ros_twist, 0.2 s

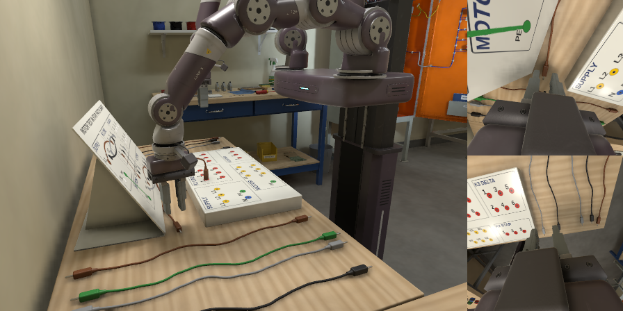R 373 -297 1034, 0 -1 -100, 1 -100 1, 30. L 569 215 879, 0 0 -100, -99 -16 0, 24. Base. Camera 635 876 1210, -29 -90 -31, -95 32 -3

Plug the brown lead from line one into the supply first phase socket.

right_twist: {linear: {x: 0.000, y: 0.000, z: 0.000}, angular: {x: 0.00, y: 0.00, z: 0.00}}
right_gripper: {position: 0.030}
left_twist: {linear: {x: -0.005, y: 0.041, z: -0.045}, angular: {x: 0.00, y: 0.00, z: 0.00}}
left_gripper: {position: 0.030}
cmd_vel: {linear: {x: 0.000, y: 0.000}, angular: {z: 0.00}}
